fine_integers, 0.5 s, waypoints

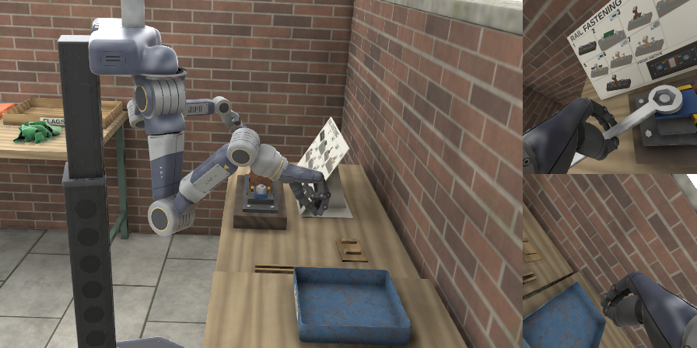R 422 -435 293, 34 -23 -91, 94 4 34, 0, tips 15 44 124, 24 51 125, 5 50 125, -10 41 60, -21 40 54. L 483 440 123, 1 -5 -100, -99 -14 0, 15, tips 15 -33 124, 24 -62 126, 6 -63 124, -10 -42 56, -22 -42 51. Base. Camera -33 -1515 820, 26 90 -36, 96 -26 5
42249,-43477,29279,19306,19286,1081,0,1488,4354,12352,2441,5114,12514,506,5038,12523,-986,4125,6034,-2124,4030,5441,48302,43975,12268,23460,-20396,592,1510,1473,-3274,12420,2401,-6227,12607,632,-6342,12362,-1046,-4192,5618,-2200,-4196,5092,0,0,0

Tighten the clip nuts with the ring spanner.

42189,-43591,29246,19319,19289,1107,56,1430,4574,12276,2370,4898,12435,509,4969,12489,-1012,4111,5965,-2167,4022,5363,48322,43404,16743,24703,-21484,-2747,29,1674,-5081,11796,2180,-4896,12161,610,-5919,12187,-1068,-4213,5609,-2128,-4114,5135,9,-2,0
